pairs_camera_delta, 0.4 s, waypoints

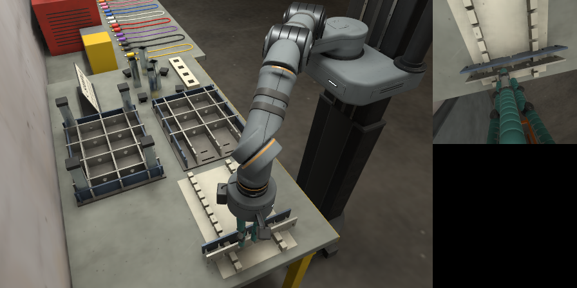R 73 225 780, 0 72 70, 58 -57 58, 24. Base. Camera 783, 0 -72 -70

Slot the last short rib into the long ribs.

position x=-1 y=+29 z=+26 rotation rx=-0.1 ry=+0.0 rz=+0.0
